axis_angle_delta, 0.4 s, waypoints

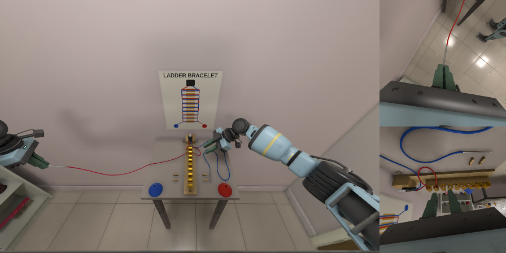R 566 -87 108, 0 70 -71, -99 -12 -12, 25. L 439 611 157, 6 -12 -99, -92 -40 -1, 3. Base. Head 0 40. Camera 137 0 621, 77 0 -64, 0 -100 0

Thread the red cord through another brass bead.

right position: 0.0 0.0 0.0
left position: -3.4 11.2 2.4; rotation: 0.85 0.18 0.49 9.5; gripper: 0.0
base: 0.0 0.0 0.0
